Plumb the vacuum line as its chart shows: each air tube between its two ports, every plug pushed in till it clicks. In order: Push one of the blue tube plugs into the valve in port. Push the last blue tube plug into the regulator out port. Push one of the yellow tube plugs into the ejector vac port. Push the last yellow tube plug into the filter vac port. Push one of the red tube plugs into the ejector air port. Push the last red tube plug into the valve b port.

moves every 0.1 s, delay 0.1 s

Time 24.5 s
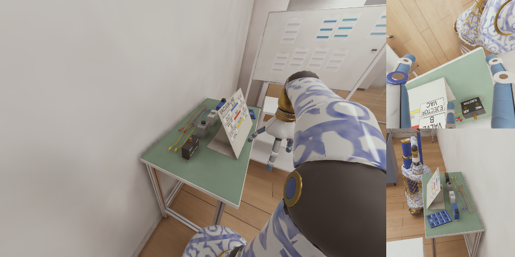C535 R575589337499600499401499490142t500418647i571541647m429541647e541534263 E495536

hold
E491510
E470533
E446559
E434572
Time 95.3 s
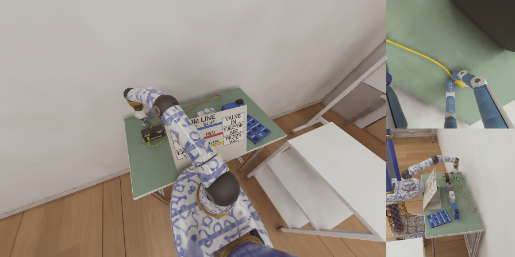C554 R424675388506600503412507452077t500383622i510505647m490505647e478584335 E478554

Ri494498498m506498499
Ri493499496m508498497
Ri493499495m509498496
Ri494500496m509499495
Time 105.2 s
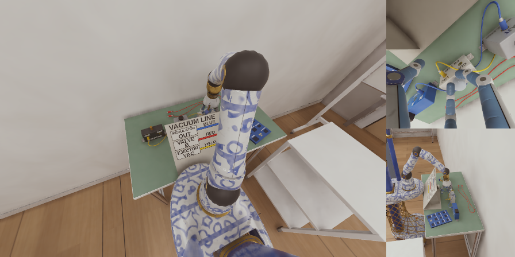C554 R524644385498600505432495573052t500436647i516510647m483510646e529537312 E478554

R437505527497462496500
R437510529498463496500
R438515528499466497500
R439520527499467497500
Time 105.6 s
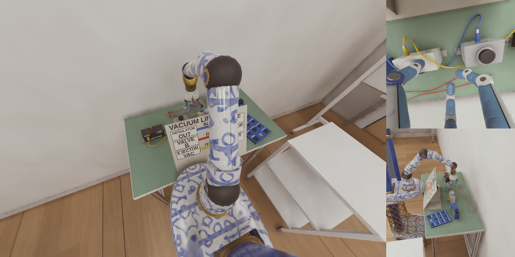C554 R497645396503600500404503527052t500436647i516510647m483510646e520546325 E478554

R440525525500469498500
R442528523501472499500
R449528519501477499500
R458525516501482500500
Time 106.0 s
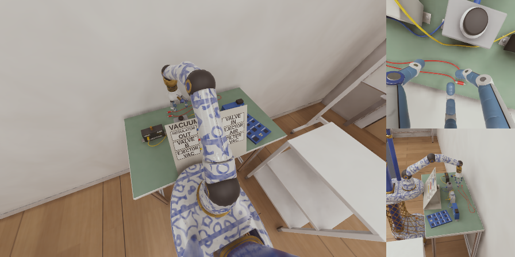C554 R472655406506600501402506482052t500436647i516510647m483510646e507564339 E478554

R469520512501487500500
R480513508501491501500
R490507504501495501500
hold
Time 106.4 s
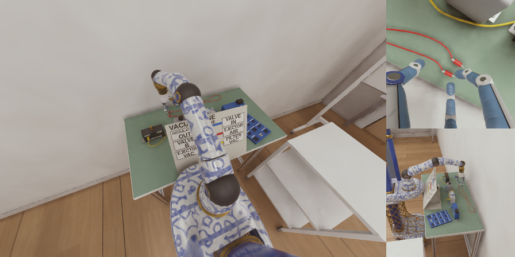C554 R458664411507600502408507461052t500436647i516510647m483510646e498579344 E478554

hold
hold
hold
hold
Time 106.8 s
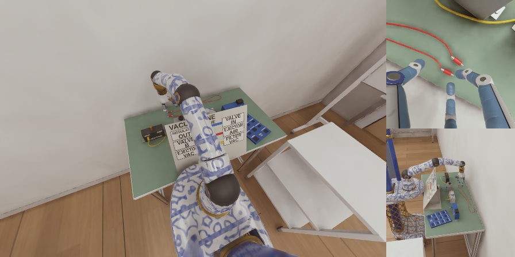C554 R458664411506600503408507460052t500436647i516510647m483510646e498579344 E478554

hold
Rt500497502
Rt500487498
Rt500477493
Rt500473489
Rt500478490
